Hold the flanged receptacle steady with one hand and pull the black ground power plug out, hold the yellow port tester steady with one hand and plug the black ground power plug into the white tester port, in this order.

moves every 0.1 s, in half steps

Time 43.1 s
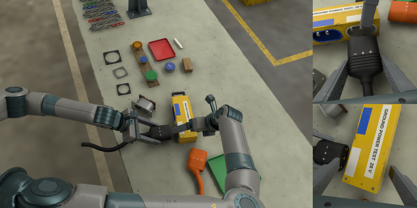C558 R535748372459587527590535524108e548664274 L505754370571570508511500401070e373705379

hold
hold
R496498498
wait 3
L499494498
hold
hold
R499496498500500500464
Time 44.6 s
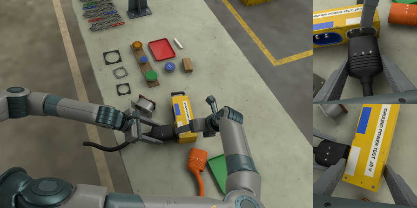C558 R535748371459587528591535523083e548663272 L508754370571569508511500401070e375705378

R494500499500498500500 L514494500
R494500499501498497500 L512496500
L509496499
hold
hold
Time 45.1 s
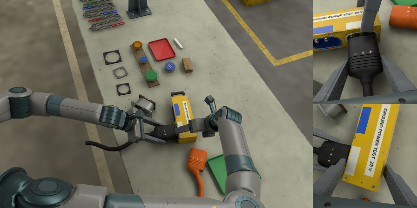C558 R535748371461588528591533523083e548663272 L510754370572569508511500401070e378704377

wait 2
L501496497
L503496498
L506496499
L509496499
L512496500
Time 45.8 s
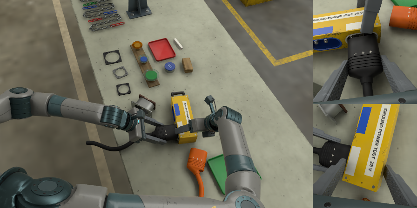C558 R535748371461588528591533523083e548663272 L512754370571569508511500401070e379703376

L513496499e520486497
L513496501e522478501
L513496501e521474503
R494500499 L513494501
L510494501
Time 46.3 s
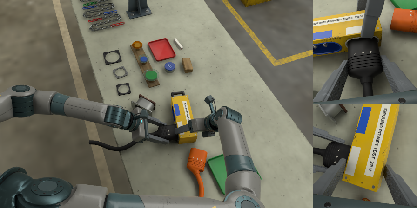C558 R535748371461588528592533523083e548663272 L515754370571569508511500401070e382700377

hold
hold
hold
hold
L506494499
R493500497 L513494499
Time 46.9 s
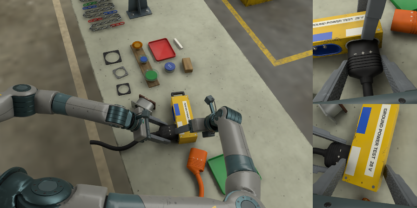C558 R535748371461588528591533523083e548663272 L516754371571570508512499401070e383699376

R486500497499498503500 L521490499
R479498497499498506500 L525486499501502494500
R471498495498496508500 L527484497
R466498495497496511500 L526482496502502492500
hold
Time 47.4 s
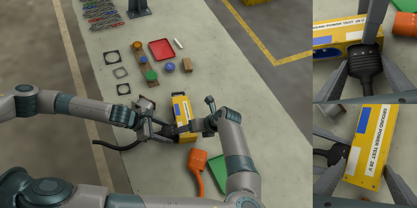C558 R535748371462588529592532522082e548662271 L518754371571570508512499401070e386697375

R469500496 L520484495
R479500497500494507500 L512490497500502493500
R487502499500494504500 L506494499501500494500
R490502499 L504496500
R490500499500494504500
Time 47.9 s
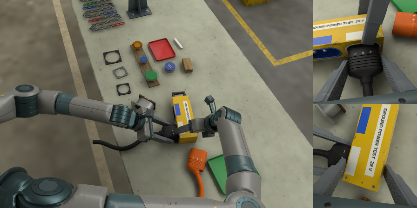C558 R536748371463588529592532522082e548662271 L519754371571570508512500401070e386697375

hold
hold
L501494497501500497510
L495494496500500500509
L478498495
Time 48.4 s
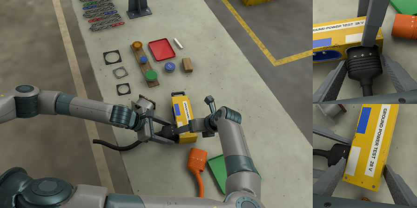C558 R535748371462588528592532523082e548662271 L519753370571570508512500401079e387697375

L456502494
R492500498 L444502493
L440502490
L449502494
L464502494
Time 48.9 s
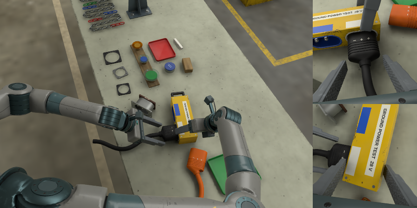C558 R535748371462588528592532523082e548662271 L509754369571570509512500401079e378700379

L479502497
L489500497
hold
hold
hold
L496498498500500500460
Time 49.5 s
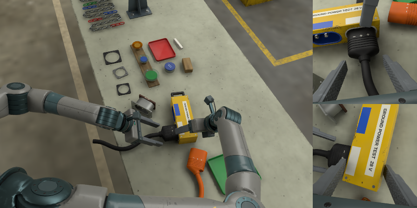C558 R535748371462588528592532523082e548662271 L507754369571570508512500401079e376701380

L496498498500500500460
L499498498500500500460
L499496498502500499460
L506494499502500499490
R483500499 L509494499501502497492
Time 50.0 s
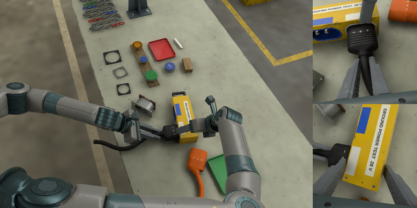C558 R536748371463588529592532523082e548662271 L506755369570571509513500401020e375701380

L508494497501502497480
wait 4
R477500498 L511492498
R472500496498496508500 L514488496501502494500
R467500497 L518486496500502493500
R462500496497494511500 L523482495
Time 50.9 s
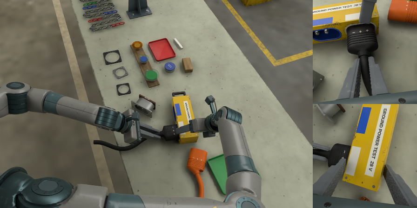C558 R536748371463588529592531522082e548662271 L506754369570571509513500401017e375701380

R456500494497494514500 L532480494501504490500
R452500495 L539480495e526500481
L537482496
R455500495498490515500
hold
hold
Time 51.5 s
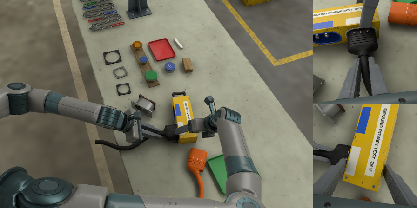C558 R536748371463588529592531521082e548662271 L508754369570571509512500401017e377701380

hold
R453500496 L532484494
R450500496496490517500 L537484496
R447500495497490518500 L542482495503502489500
L543480494
R446498496496490519500 L542480495501502487500
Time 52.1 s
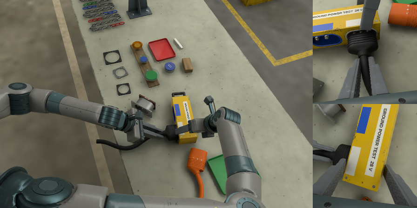C558 R535748371463589529592531522082e548662271 L509754369570571509512500401017e378700379

R446500496 L540480496
L540480496
hold
R443502495
hold
hold
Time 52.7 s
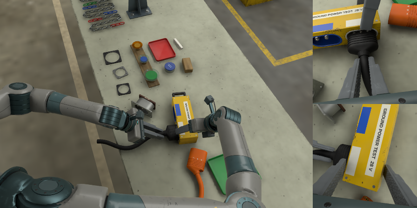C558 R536747371464589528593531521082e548662271 L510753369570571508512500401017e378700379

R454502498499490517500 L530486495501502490500
R465502501500492514500 L524492497502500492500
R475502501502492511500 L518496498501500494500
R485502502501494506500 L512500500500500496500
R492502503500496504500 L506502501501500497500
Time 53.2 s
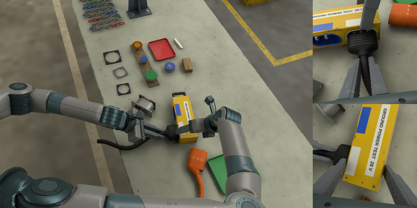C558 R536748371463589528592531522082e548662271 L510754369570571508512500401017e379700379

R497502502502496503500 L501504502500498500500
R499502503
hold
L501504502500500500500
L499504503
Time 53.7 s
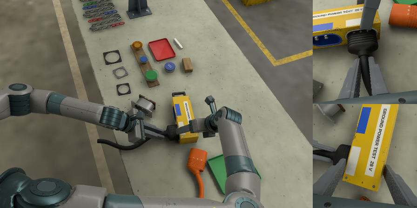C558 R536748371463588529592531523082e548662271 L510754369570571509513500401017e379700378

R497502502
hold
R498502501501498502500
R501502502 L498506504
R504502502502498499500 L496508505501498502500
R507502503
L493508504
hold
L493508504500500504500
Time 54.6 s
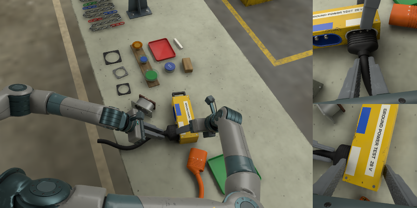C558 R536748371463588529592531523082e548663272 L510754369571570509513500401017e379700378

hold
hold
hold
R502500499500500500530 L496502500501500502540
R498496497 L496496498500500500540
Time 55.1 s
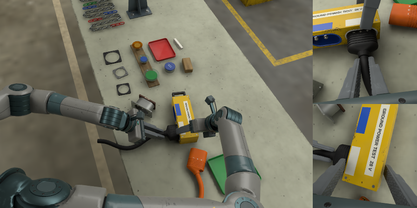C558 R537748371464589529592531523099e548663272 L510755370570571509513500401020e379700378

R491492496 L500490496500500500540
L499486494
R491490501497500495500 L494484494
R493492511489500490500 L491478496
R494492525482502483500 L485462498
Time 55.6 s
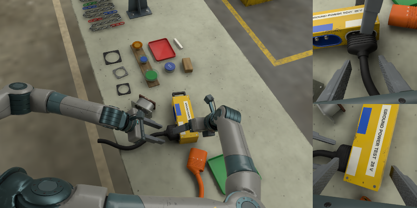C558 R536747372465590527593530522112e548662272 L510753369570571509513500401060e379699379

R493492535476502477500 L478444499
R494488539472502470500 L465426505e473474533
R493486545468502468500e487520605 L452412514
R494484546467504466500 L437408532
R494486546467504466500 L426414548
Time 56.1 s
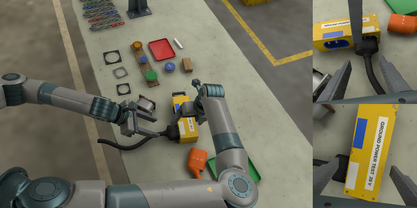C558 R535745380483598509597516516112e547667289 L503738371570571509513500401060e373694386

R496498543468504468500 L418424565
R494514536472502470500 L415434572
R498532523480502479500 L420442571
R496542509490500487500 L427450564
R499542498 L440460554e436476530
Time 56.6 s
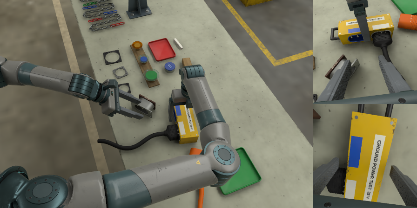C558 R534749387500600492599501513112e541671307 L487725385570571509513500401060e357684398

R499534494 L451468542
R497522495 L468480527
hold
R497502499
hold
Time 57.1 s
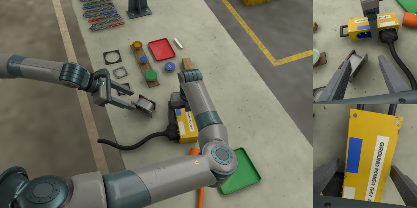C558 R535754386501600492599500513112e541673308 L480721391570571509513500401060e350682401

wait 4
L496500498
hold
hold
hold
R497496499500500500460
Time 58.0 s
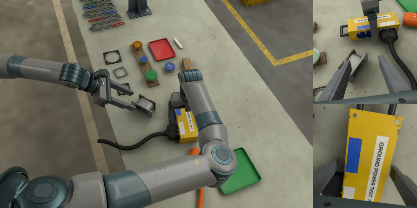C558 R535754386501600492599500513112e541673308 L480721391570571509513500401060e350682401

R497496499500500500460
R497498499500500500460
R496498498500500500460
R496498498500500500490
R496498498500500500490
R496498498500500500490
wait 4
R496478498
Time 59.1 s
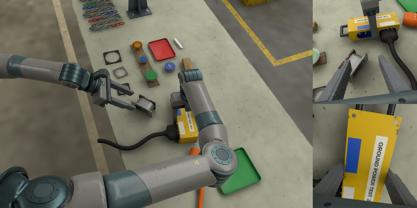C558 R535754386501600492599500513075e541673308 L480722391570571509513500401060e350682401

R496458498
R497426499
R499396498
R499370498498498501500
R506360499498496501500e507450507
